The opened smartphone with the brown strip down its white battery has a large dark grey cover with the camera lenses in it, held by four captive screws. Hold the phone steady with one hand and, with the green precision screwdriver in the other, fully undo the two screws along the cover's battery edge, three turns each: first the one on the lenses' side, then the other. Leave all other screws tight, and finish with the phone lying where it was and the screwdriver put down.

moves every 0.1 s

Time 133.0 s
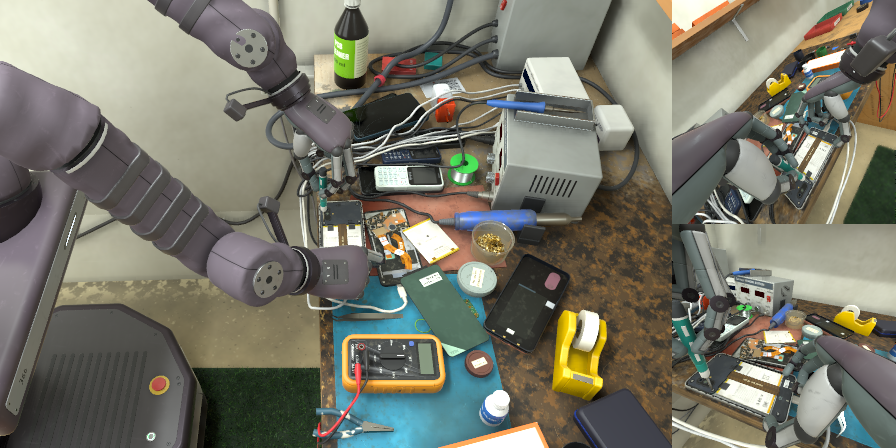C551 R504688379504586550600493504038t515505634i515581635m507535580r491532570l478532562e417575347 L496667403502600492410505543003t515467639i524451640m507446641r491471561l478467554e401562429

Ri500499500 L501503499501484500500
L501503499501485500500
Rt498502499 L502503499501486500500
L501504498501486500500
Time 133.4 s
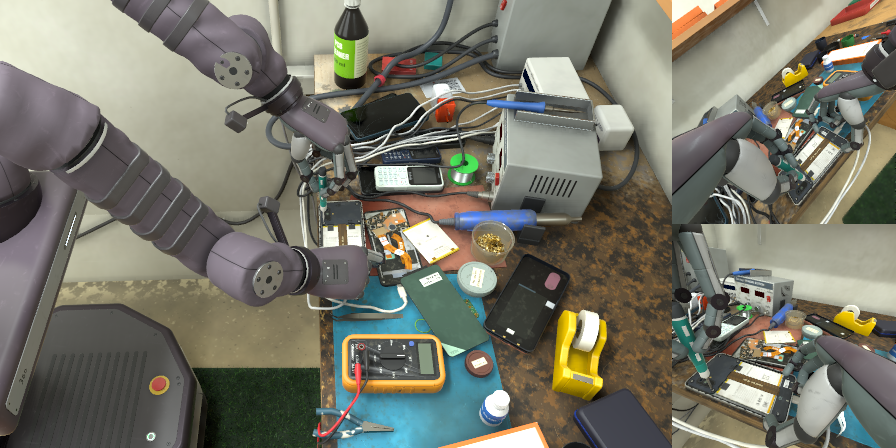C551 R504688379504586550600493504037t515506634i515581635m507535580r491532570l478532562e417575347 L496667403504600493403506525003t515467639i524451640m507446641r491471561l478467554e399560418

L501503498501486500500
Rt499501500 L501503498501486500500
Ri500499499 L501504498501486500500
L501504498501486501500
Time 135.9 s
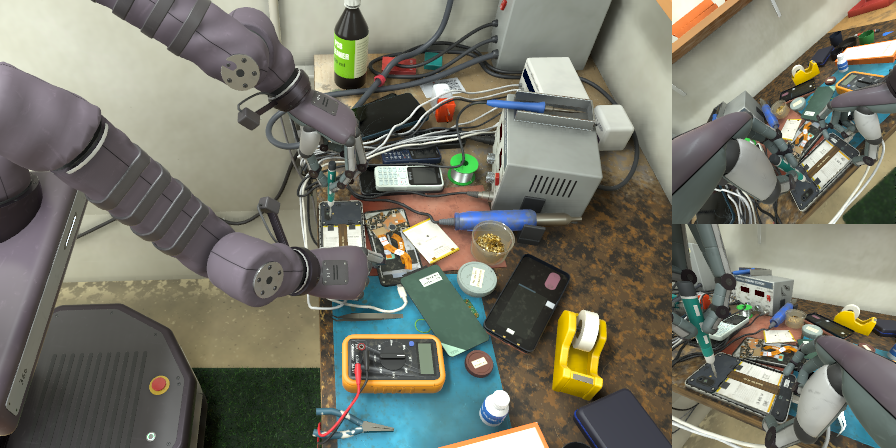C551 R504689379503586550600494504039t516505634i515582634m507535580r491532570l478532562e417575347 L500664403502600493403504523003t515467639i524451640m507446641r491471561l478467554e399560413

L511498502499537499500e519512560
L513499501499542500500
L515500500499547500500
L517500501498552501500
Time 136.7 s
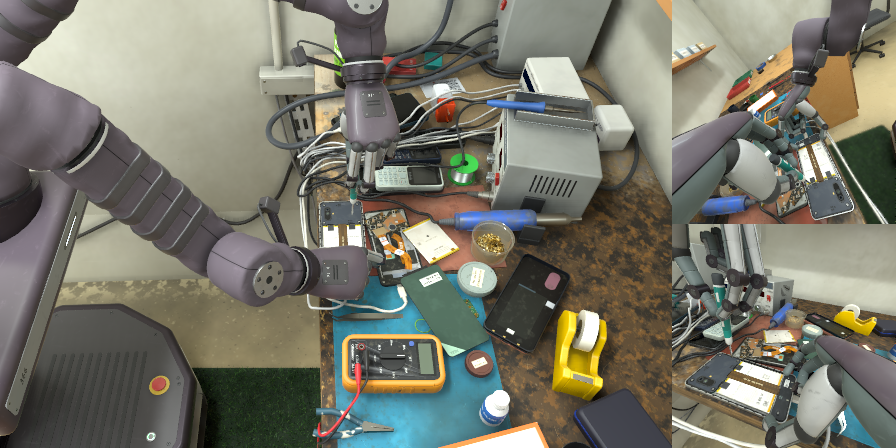C551 R504689379503587550600494504039t516505634i515582635m507535580r491532570l478532562e417575347 L509663403494600495488505599003t515467639i524451640m507446641r491471561l478467554e427586435

Rt498503500 L511508500499548501500e544568481
Rt498503499 L507509500500542501500e536565472
L503508500500532501500e526553468
L501507500500519501500e514533477
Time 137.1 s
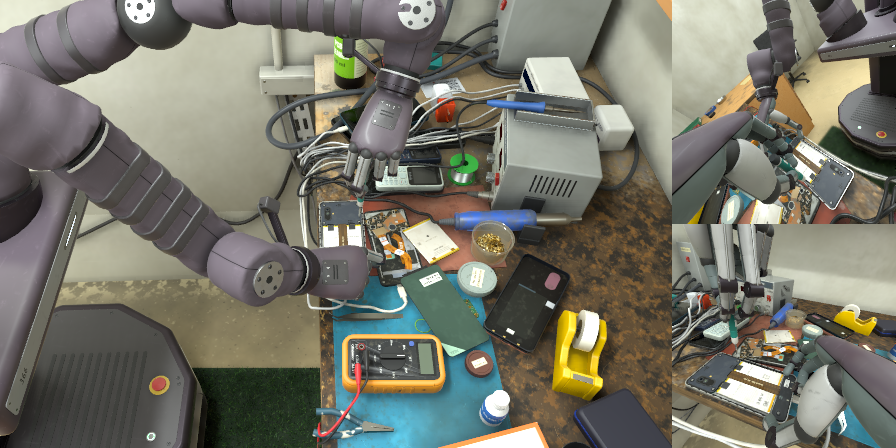C551 R504689379503587550600494504038t516506634i515582635m507535580r491532570l478532562e417575347 L512665404492600498541505591003t515467639i524451640m507446641r491471561l478467554e441610427

Rt499502500i501497500 Le505513489
L501502499
hold
hold
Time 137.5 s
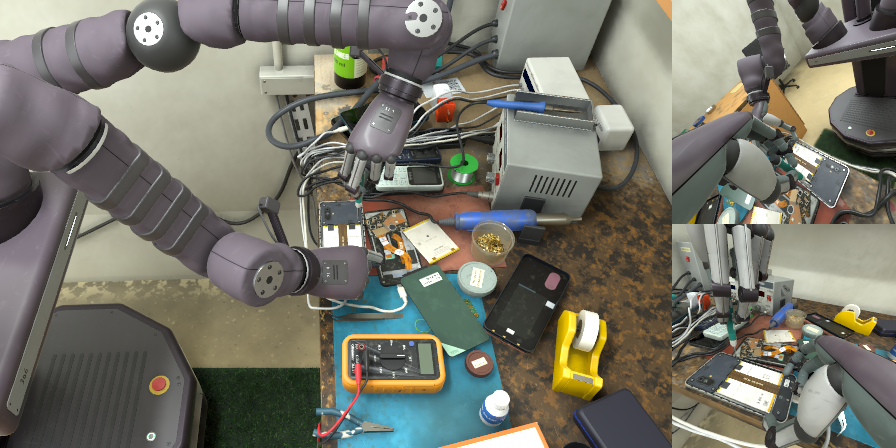C551 R504689379503587550600494504038t516506634i516582635m507535580r491532570l478532562e417575347 L511665404491600498547505588003t515467639i524451640m507446641r491471561l478467554e443613424

Rt498502500i500496499 L504503499
L505505499
L505506499
Ri499497499 L504506499
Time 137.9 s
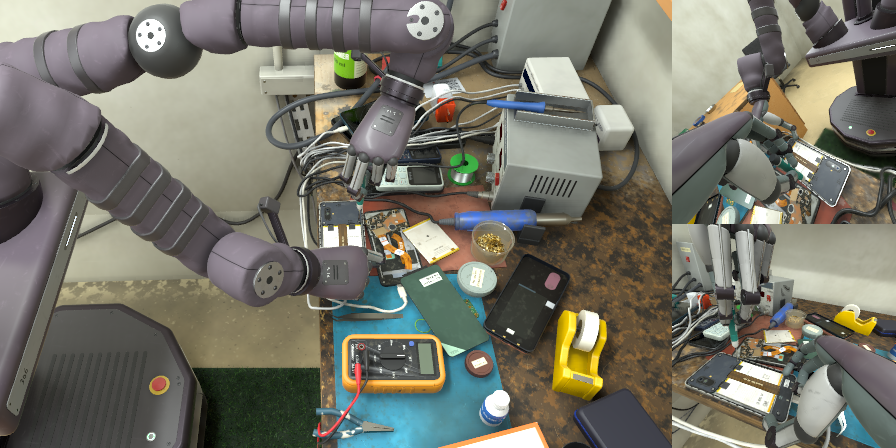C551 R504689379503587550600494504037t516506634i516581635m507535580r491532570l478532562e417575347 L512666403491600498547506588003t515467639i524451640m507446641r491471561l478467554e443615422

L503504500
hold
hold
Ri500496500
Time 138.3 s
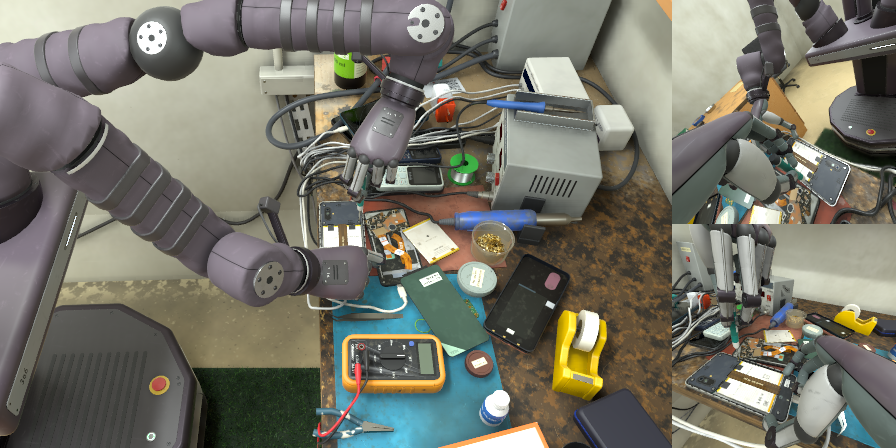C551 R504689379503587550600494504038t516506634i515582634m507535580r491532570l478532562e417575346 L512667403491600498547506588003t515467639i524451640m507446641r491471561l478467554e443616422

hold
L502501500
L502499500
L503498500
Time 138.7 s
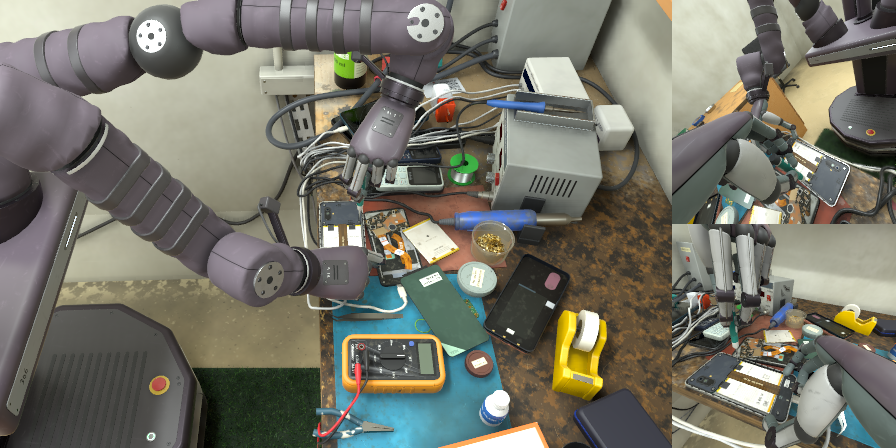C551 R504689379503587550600494504038t516505634i515582635m507535580r491532570l478532562e417575346 L512667404491600498547505588003t515467639i524451640m507446641r491471561l478467554e443615422

L503498500
hold
L502502500
L502503500
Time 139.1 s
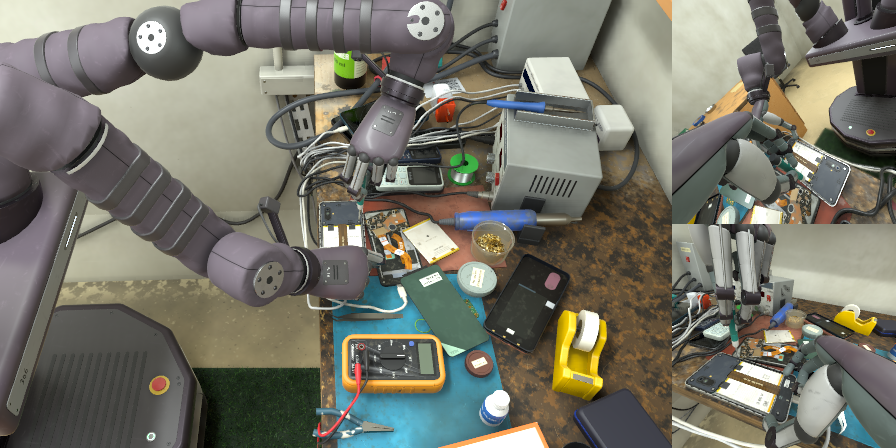C551 R504689379503587550600494504038t516505634i515581635m507535580r491532570l478532562e417575346 L512666404491600498547505588003t515467639i524451640m507446641r491471561l478467554e443616422

L502504500
L503504500
hold
hold
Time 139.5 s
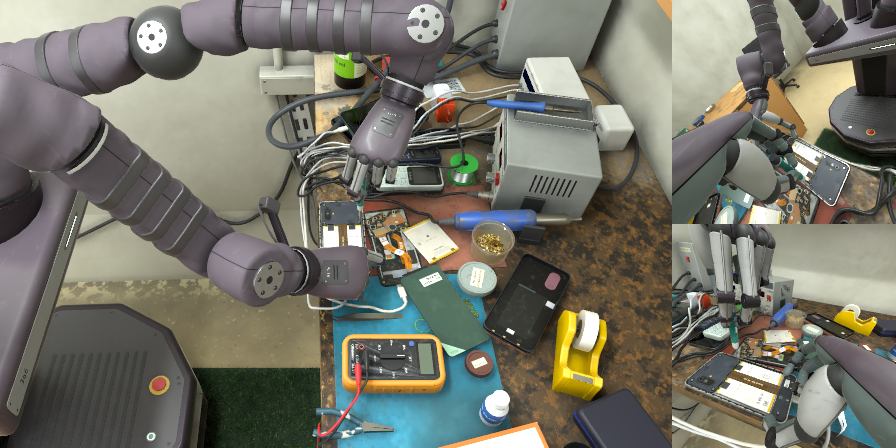C551 R504689379503587550600494504038t516505634i515582635m507535580r491532570l478532562e417575347 L512667404491600498547505588003t515467639i524451640m507446641r491471561l478467554e443616422

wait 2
Ri501496499
L503501500
hold
Ri500496499
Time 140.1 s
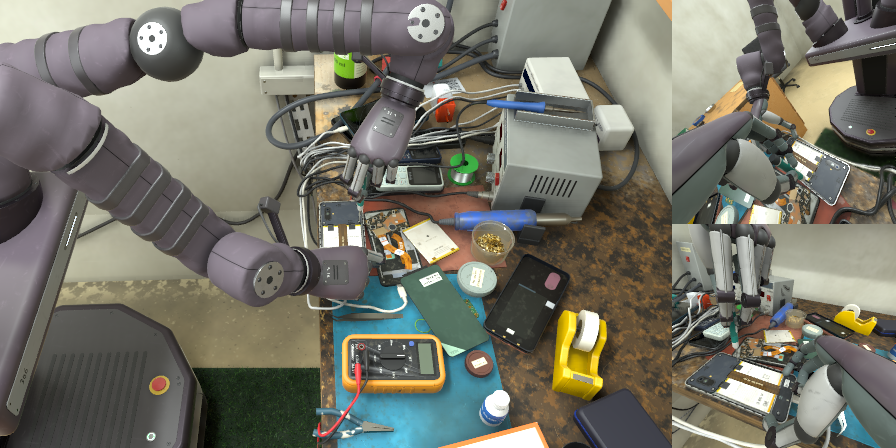C551 R504689379503587550600494504038t516505634i516581634m507535580r491532570l478532562e417575347 L512667404491600498547505588003t515467639i524451640m507446641r491471561l478467554e444616422

L503502500
hold
hold
hold
Ri499496499
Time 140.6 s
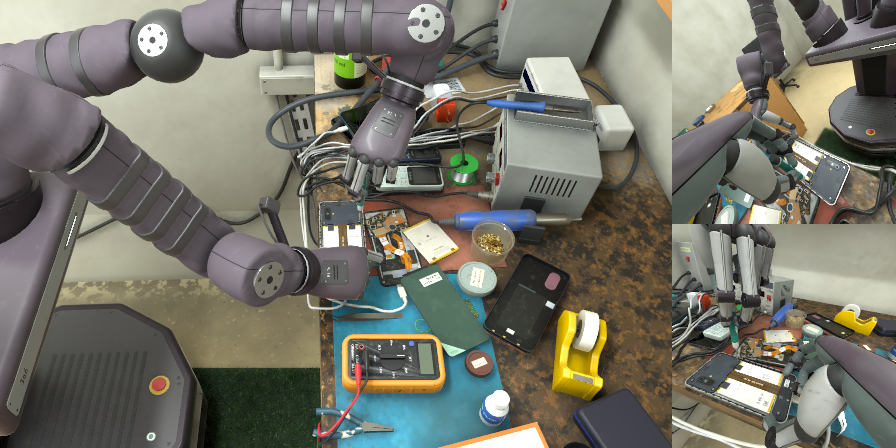C551 R504689379503587550600494504038t516505634i515582634m507535580r491532570l478532562e417575346 L512667404491600498547505588003t515467639i524451640m507446641r491471561l478467554e444616422

L503503500
L503504500
Rt499502501
Ri500495500 L503504500500496500500
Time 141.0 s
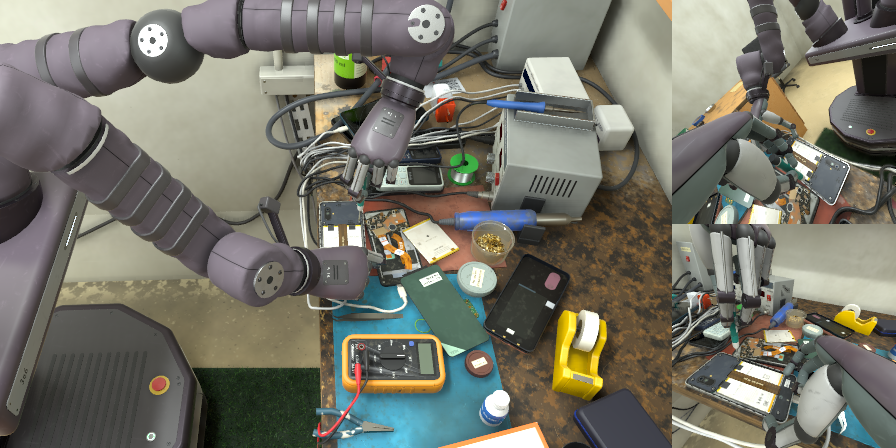C551 R504689379503587550600494504039t516504634i514582634m507535580r491532570l478532562e417575346 L512667404491600498547506588003t515467639i524451640m507446641r491471561l478467554e444617422

L502504500501489500500
L502504501501482500500
L501504501500479500500
Ri501495499 L501504501500477500500
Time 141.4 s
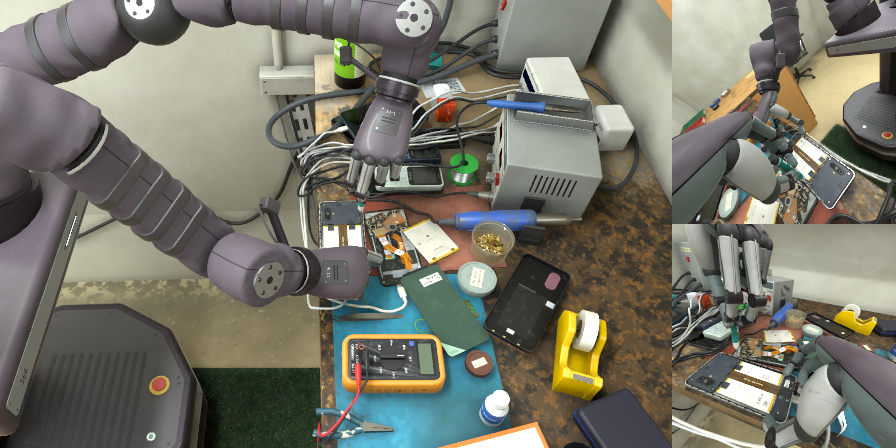C551 R504689379503586550600494504039t516504634i514581635m507535580r491532570l478532562e417575346 L512667404492600497528505596003t515467639i524451640m507446641r491471561l478467554e440607430

L501504501500475500500
Rt498503500 L500504501500471500500
L499504501500468499500
L499505501501466499500
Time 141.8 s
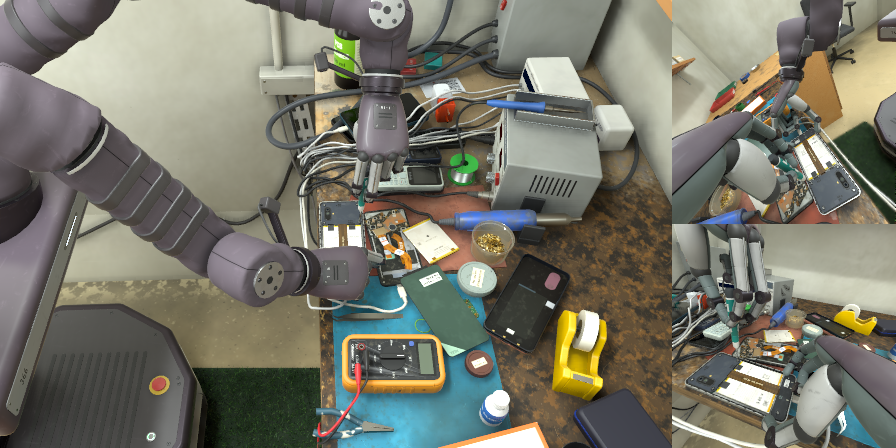C551 R504689379503587550600494504039t516505635i515582635m507535580r491532570l478532562e417575346 L512667404494600495493504600003t514467639i524451640m507446641r491471561l478467554e432594438

L499505500501464499500
Rt497503499i500495499 L500504500501462500500
L499504501500460500500
L499505500500460499500
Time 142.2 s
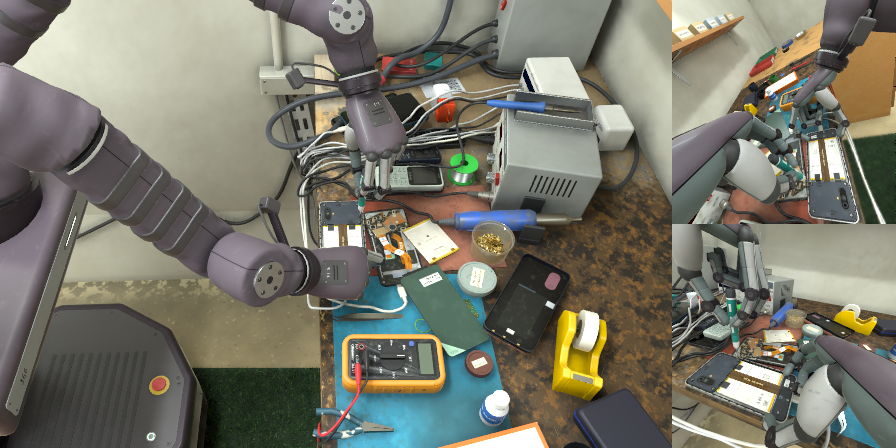C551 R504689379503587550600494504038t516506634i515582635m507535580r491532570l478532562e417575346 L512667403497600494448504585003t514467639i524451640m507446641r491471561l478467554e422581439

Rt498503499 L499505500501463499500
L499505499501467499500
L499505500501472499500
L499505500500475500500
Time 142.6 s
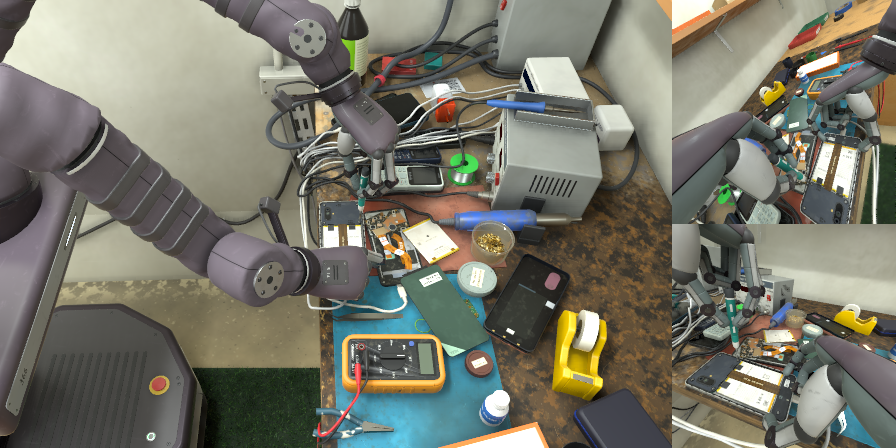C551 R504689379503587550600494504037t517506633i515582635m507535580r491532570l478532562e418575346 L512667403501600494419504559003t514467639i524451640m507446641r491471561l478467554e414572433

L500505500500478500500
Rt498502500 L500505499501481500500
L500505499501483500500
L499505499501483500500
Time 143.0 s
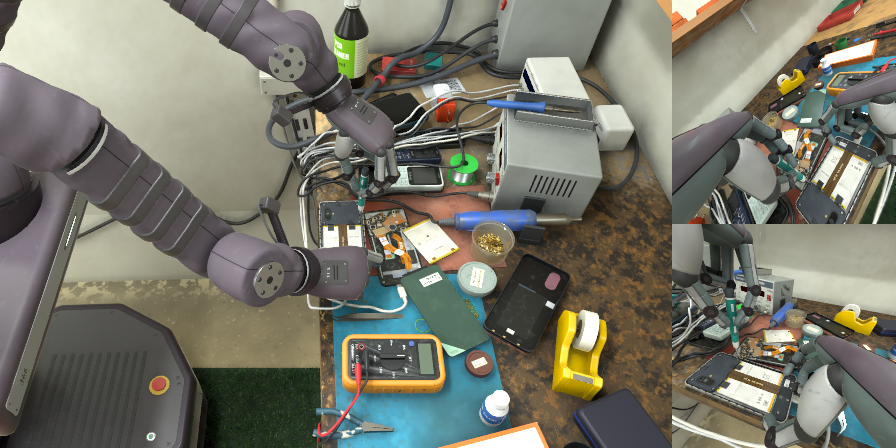C551 R504689379503587550600494504038t517506633i515582635m507535580r491532570l478532562e417575346 L512668403503600494408505538003t514467639i524451640m507446641r491471561l478467554e411568424

L500505500501484500500
L500505499501484500500
Ri500494499 L500505499501485500500
L499505500500485500500
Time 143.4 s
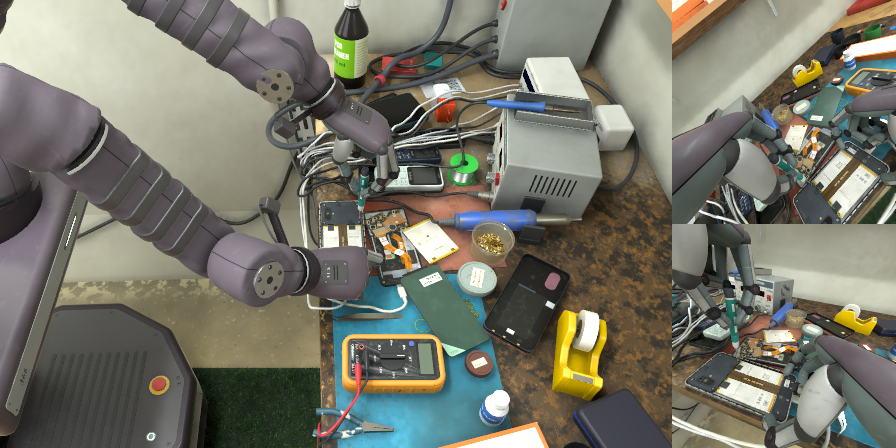C551 R504689379503587550600494504038t517506633i515582635m507535580r491532570l478532562e418575346 L512668403504600495402505520003t515467639i524451640m507446641r491471561l478467554e409566413

L500505500500485501500
L501505499501484501500
Rt498502501 L501505499501484501500
L500505499501484500500
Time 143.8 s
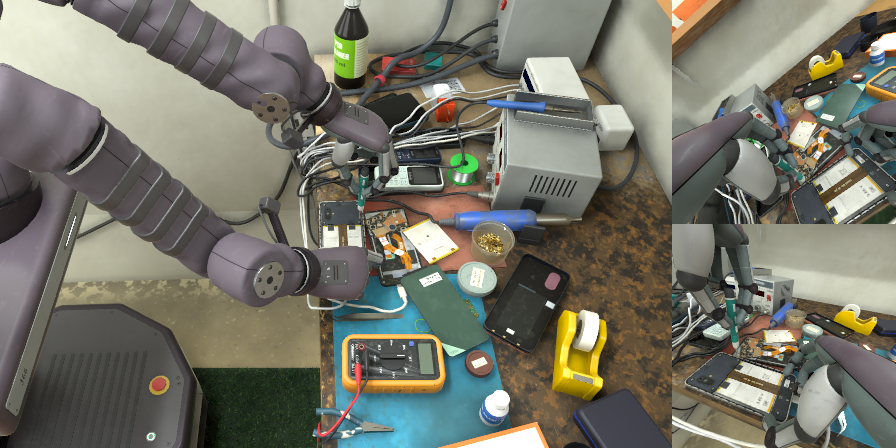C551 R504689379503587550600494504039t516505634i515582635m507535580r491532570l478532562e418575346 L512668403505600496400505500003t515467639i524451640m507446641r491471561l478467554e407568400

L500505500501484500500
L500505499501484500500
L500505498501483500500
L500506499500482500500
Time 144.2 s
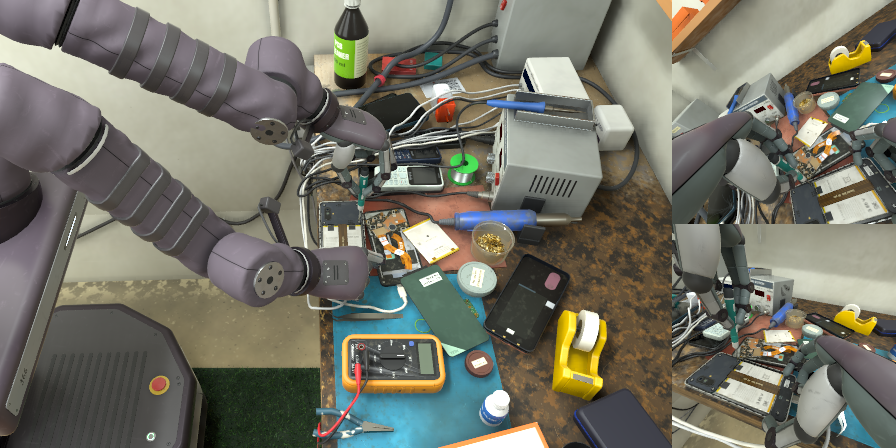C551 R504689379503587550600494504039t516504634i515581635m507535580r491532570l478532562e418575346 L512668403506600498402506480003t515467639i524451640m507446641r491471561l478467554e405572385

Ri501494499 L500505499500482500500
L500505500500486500500
L500505499501490501500e496509481
L501505499501492501500
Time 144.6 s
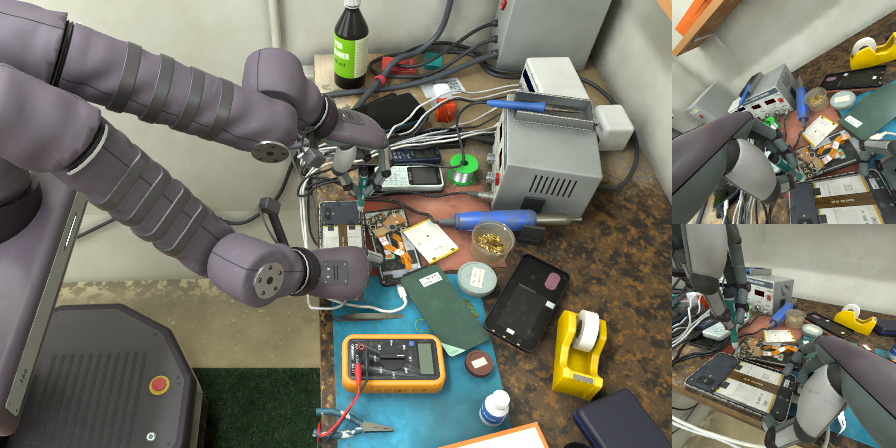C551 R504689379503587550600494504039t516504634i515581635m507535580r491532570l478532562e418575346 L512668403507600499407506465003t515467639i524451640m507446641r491471561l478467554e404578374

Rt498504499 L501505500500494501500e497500497
L500505500500495500500e497499499
L500505500500496500500
Ri500494498 L500505500500495500500e497500497
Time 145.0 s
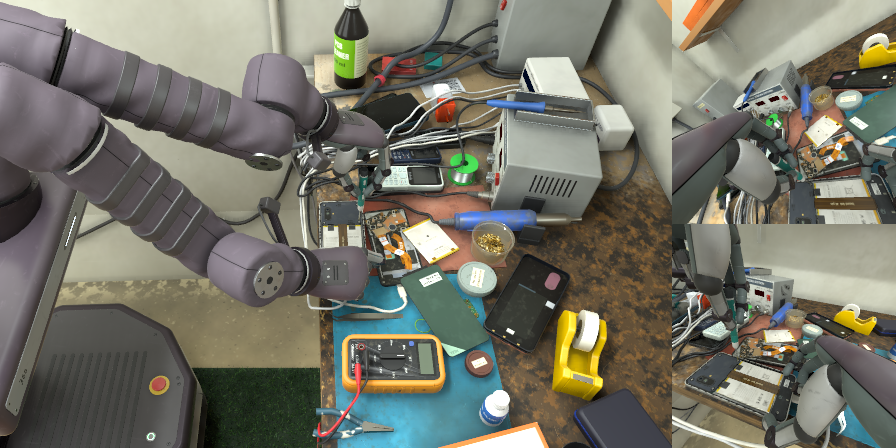C551 R504689379503587550600494504037t517506634i515582635m507535580r491532570l478532562e418575346 L512668402507600500409506459003t515467639i524451640m507446641r491471561l478467554e404578373

L501505500500495501500
hold
Rt498503500
Ri500494499
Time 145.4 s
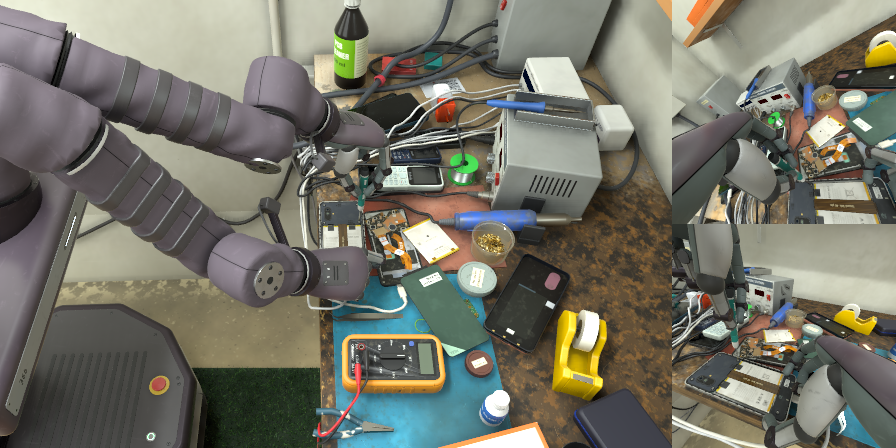C551 R504689379503587550600494504038t517505634i515582634m507535580r491532570l478532562e418575346 L512668403507600500411506456003t515467639i524451640m507446641r491471561l478467554e404579372

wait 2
L501499500
L499497500500502500500
Ri500494499 L499492502498515500500
L498489503497529500500
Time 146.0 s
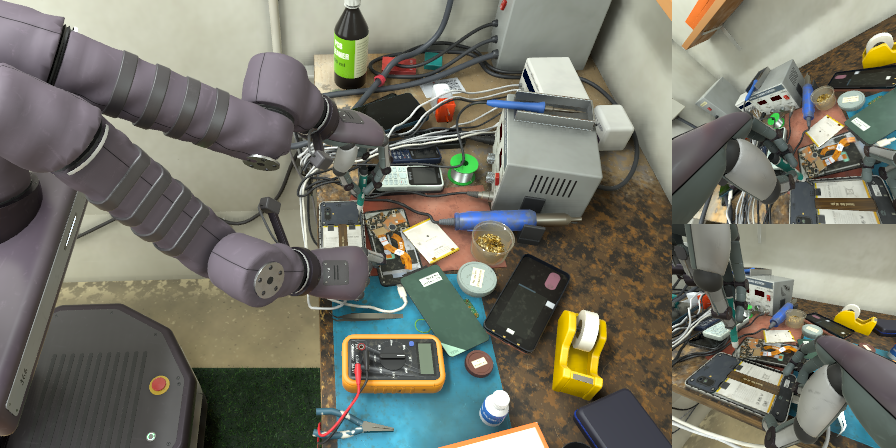C551 R504689379503586550600494504038t516505634i515581634m507535580r491532570l478532562e418575346 L511666402506600500408506461003t515467639i524451640m507446641r491471561l478467554e403576375

L499489505497536499500
L500494503498537499500
L501498501499535499500
L502499501499534499500
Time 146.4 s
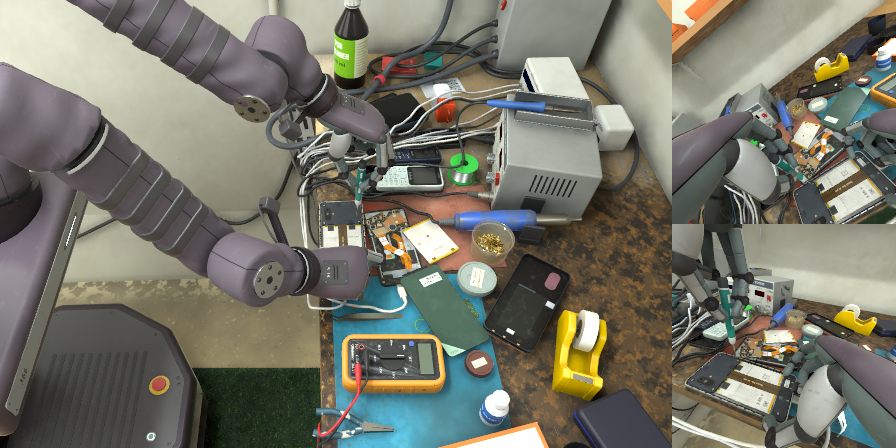C551 R504689379503586550600494504038t516505634i515581634m507535580r491532570l478532562e417575347 L511664403505600495400505504003t515467639i524451640m507446641r491471561l478467554e405564406

Ri500495500 L502498501499534499500e507502577
L502497502499534499500
L503498501499537500500e512516559
L503499501499541500500
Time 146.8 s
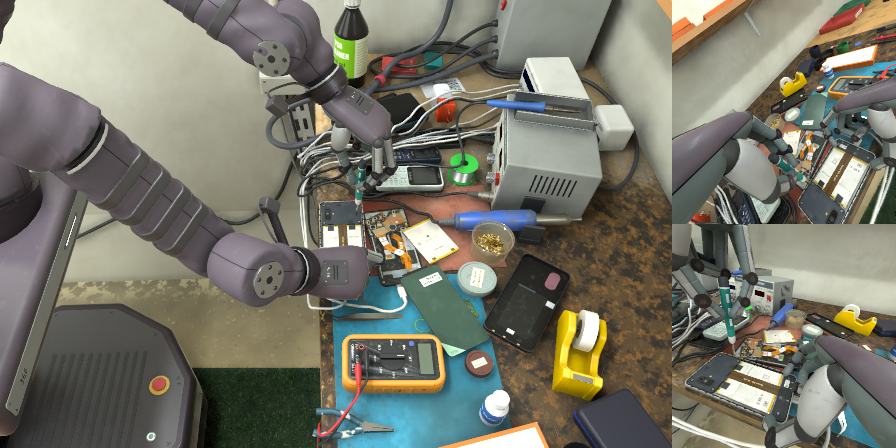C551 R504689379503586550600494504038t516505634i515581635m507535580r491532570l478532562e417575347 L511664404502600493411505545003t515467639i524451640m507446641r491471561l478467554e409567431

L503499500499549500500
L502500501498556500500
L503500501498561500500
L503501501498562500500
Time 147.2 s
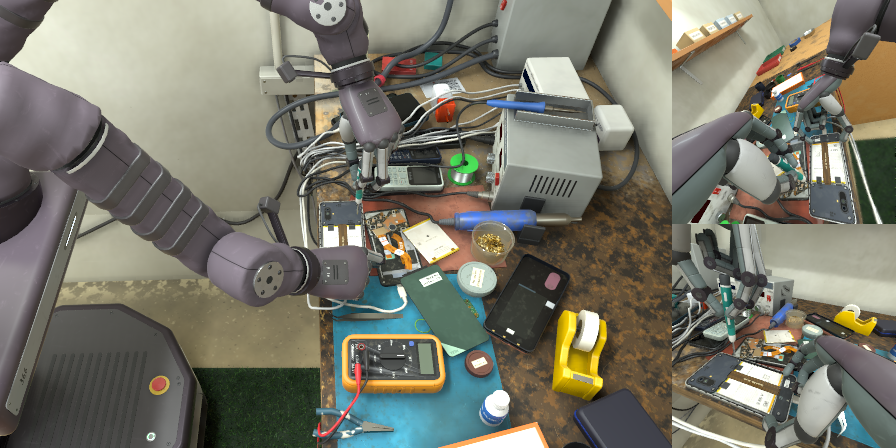C551 R504689379503587550600494504038t516505634i515581635m507535580r491532570l478532562e417575347 L511663404498600493457505590003t515467639i524451640m507446641r491471561l478467554e420581445

L503504500498561501500
L503507500499558501500
L502509500499549501500
L502508499500539501500
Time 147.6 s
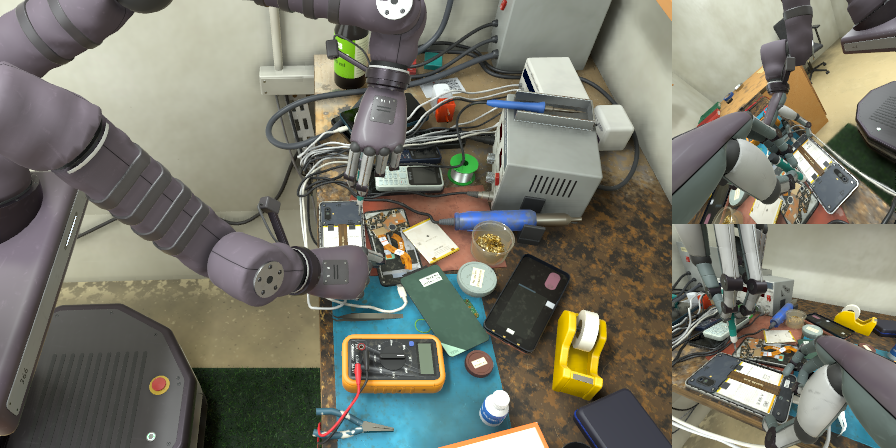C551 R504689379503587550600494504038t516505634i515581635m507535580r491532570l478532562e417575347 L512664404494600495527506596003t515467639i524451640m507446641r491471561l478467554e437603438

L501506500500524501500
hold
Ri500496499 L501503501
hold
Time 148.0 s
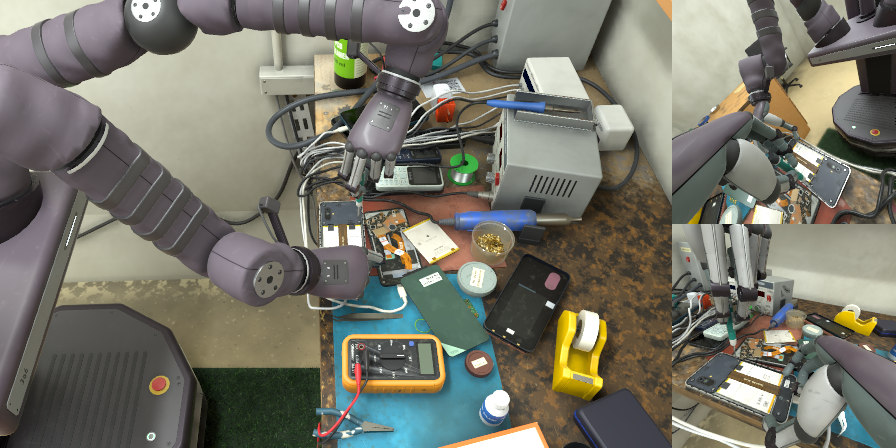C551 R504689379503587550600494504038t516505634i515581635m507535580r491532570l478532562e417575347 L511665404493600496546507589003t515467639i524451640m507446641r491471561l478467554e441611430

hold
Rt499503500
hold
L501501499
hold
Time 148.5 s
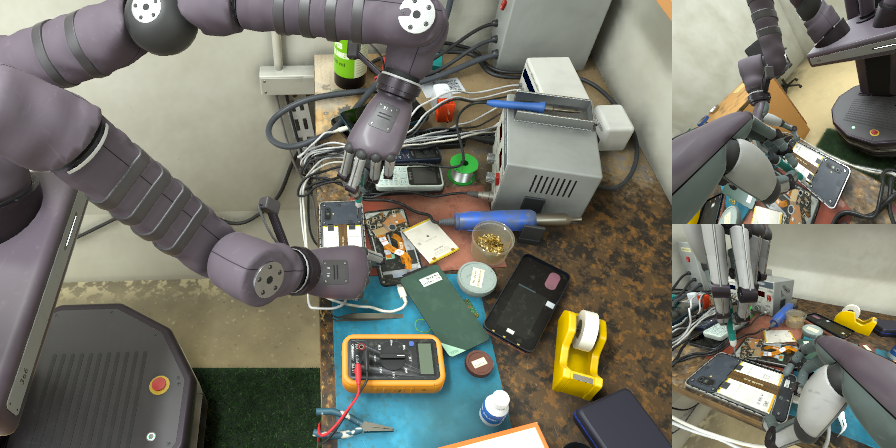C551 R504689379503587550600494504038t516505634i515581634m507535580r491532570l478532562e417575347 L511666404493600496546507589003t515467639i524451640m507446641r491471561l478467554e441611430

hold
hold
Rt499503501 L503502500498500500500
L505503500497500501500
L505504501497500501500
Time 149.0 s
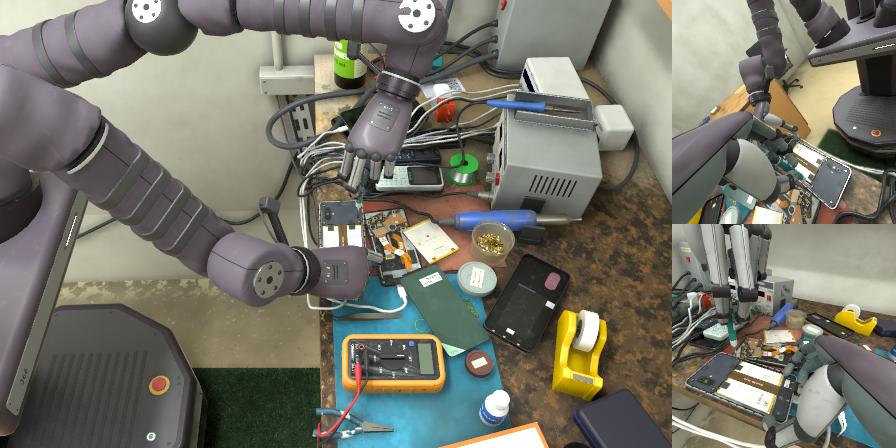C551 R504689379503587550600494504038t516505634i515581634m507535580r491532570l478532562e417575347 L511666404492600495546508588003t515467639i524451640m507446641r491471561l478467554e442612430

Rt498503500
Rt498504500
hold
Ri499497500
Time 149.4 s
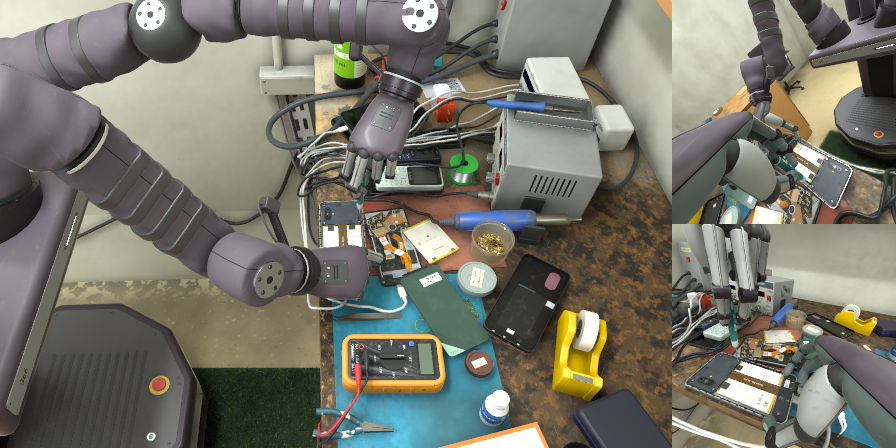C551 R504688379503586550600494504038t516505634i515581634m507535580r491532570l478532562e417575346 L512666404492599493546510588003t515467639i524451640m507446641r491471561l478467554e442613429

hold
L503502500
L504503501
Ri500496499 L504504501
